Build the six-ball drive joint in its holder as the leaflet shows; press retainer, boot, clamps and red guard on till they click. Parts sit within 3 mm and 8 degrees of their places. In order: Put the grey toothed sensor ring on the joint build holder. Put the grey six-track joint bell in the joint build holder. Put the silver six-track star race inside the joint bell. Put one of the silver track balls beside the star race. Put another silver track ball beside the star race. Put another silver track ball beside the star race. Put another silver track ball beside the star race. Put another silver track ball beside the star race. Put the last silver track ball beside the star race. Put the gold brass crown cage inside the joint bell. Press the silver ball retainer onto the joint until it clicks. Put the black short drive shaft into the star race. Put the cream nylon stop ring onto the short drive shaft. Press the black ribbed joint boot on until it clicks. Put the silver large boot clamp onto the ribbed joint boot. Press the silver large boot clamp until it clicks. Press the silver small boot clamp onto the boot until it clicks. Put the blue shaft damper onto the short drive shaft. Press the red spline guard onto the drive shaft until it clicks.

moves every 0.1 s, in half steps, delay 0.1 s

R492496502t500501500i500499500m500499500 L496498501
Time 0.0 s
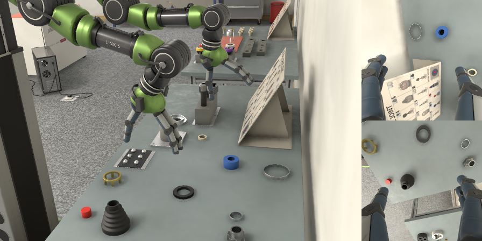C524 R476617481500600500590500457126t500425646i512574647m488574647e416531504 L535614565543588479421548538126t500575645i512426647m488426647e447551607

R498498500499498496500t500509500i500491500m500491500 L497498505500504502500
R505500497496494491500t500512500i500488500m500488500 L496498509501510504500
R508512490494486485500t500511500i500489500m500489500 L497500521504520507500
R509528485491476482500t500510499i500490499m500490499 L495504538507530511500
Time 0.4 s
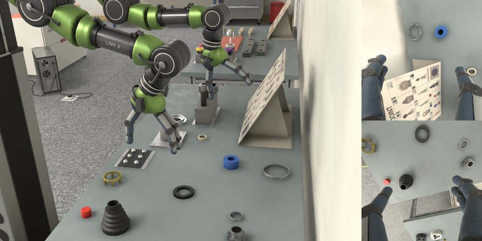C524 R477617480502600499591498458111t500435646i512563647m488563647e416531504 L535614565542588479421547540126t500575645i512426647m488426647e447551607

R498542484491470482500t500511500i500489500m500489500 L495506553509538512500
R486548485490464484500t500511500i500489500m500489500 L494508566510542514500
R466554488492462492500i500496500m500496500 L493510572512544514500
R445558493494458500500t500510500i500493500m500493500 L492510574512546515500
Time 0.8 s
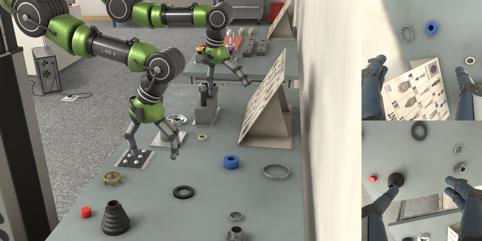C524 R477625477512599496596487476085t500449646i512551647m488551647e410540507 L535615574530592475429539559126t500575645i512426647m488426647e450550610

R427562498498456509500t500503500i500497500m500497500 L492510574514546513500
R414566503500454515500t500503500i500496500m500496500 L492510574516548513500
R407566507502454516500t500511499i500492500m500492500 L494510574517548510500
R402564510502452516500t500525496i500482498m500482498 L494512574517548510500
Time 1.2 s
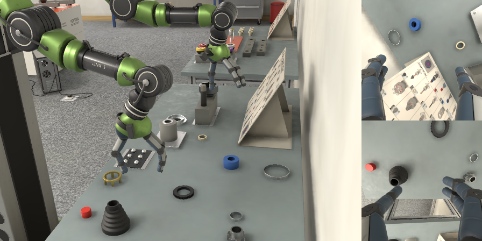C524 R467634477509600497600491497076t500454646i512547647m488547647e405547509 L534617584518595476442530576126t500575645i512426647m488426647e452549612

R398558513501452514500t500506500i500494500m500494500 L494512574517546510500
R392552515501452512500t500490501i500505500m500505500 L491510572518546508500
R387542516500450508500 L490510573518546508500
R379534518499450504500t500490500 L490510573520546505500
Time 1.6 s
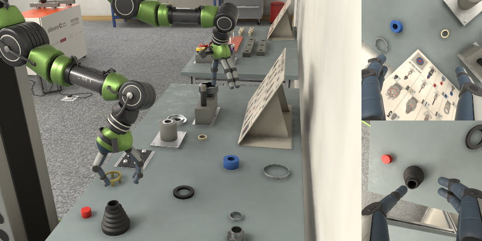C524 R452643479502600500597498522064t500460646i512541647m488541647e394557513 L533619595508598481462520590126t500575645i512426647m488426647e453548615

R375524521500450502500 L491512572520546505500
R372516524500452502500 L491512570519546503500
R386510523500458500500 L491512568519546501500
R410508519498466500500 L491510564519544501500
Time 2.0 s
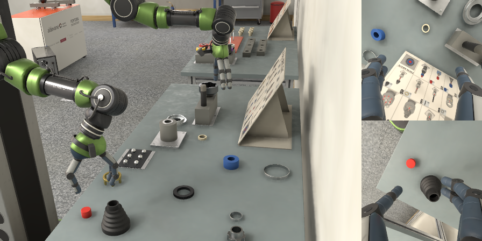C524 R433647482500600501588499547074t500454645i512544647m488544647e373569521 L532622607501599490486510598126t500575645i512426647m488426647e451551617

R441506511498478500500 L491510556516540500500
L494508541514532499500
L494506526510522499500
hold
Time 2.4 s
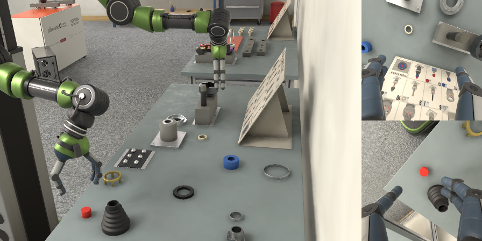C524 R424648484500600500582500558074t500454645i512544647m488544647e360574527 L531623616500600499508501600126t500575645i512426647m488426647e446555620

hold
hold
hold
hold
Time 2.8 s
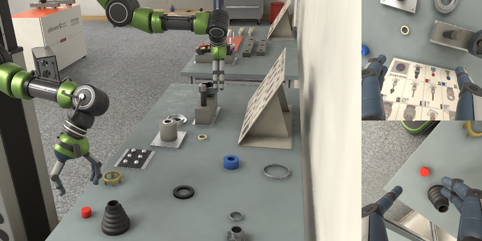C524 R424648484500600500582500558074t500454645i512545647m488545647e360574527 L531624616500600500510500600126t500575645i512426647m488426647e446556620

hold
R496498501
L496496499
hold
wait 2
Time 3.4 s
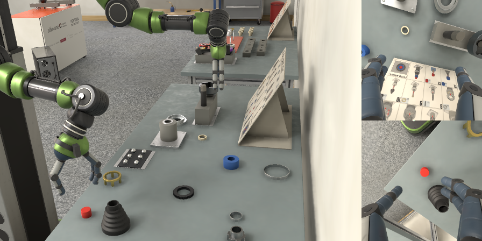C524 R424648484500600500582500558074t500454645i512545647m488545647e360574527 L531623616500600500510500600126t500575645i512426647m488426647e446556620

hold
B503501502
B510502509
B519504518
B529507528
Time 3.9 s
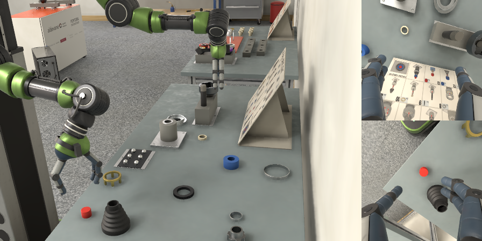C524 R427648485500600500581500559074t500454645i512545647m488545647e365574526 L532623619500600500508500600126t500575645i512426647m488426647e449556621

L506504500500500500500 B538509535
B545511542
B549512546
R499498502 B551513549
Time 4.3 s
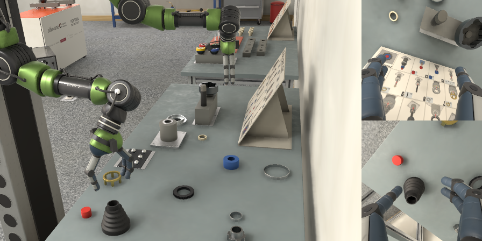C524 R455648490500600500574500567074t500454645i512545647m488545647e390574525 L545623634500600500498500600126t500575645i512426647m488426647e463556629

B552513549
B550513548
B546512544
B541510539
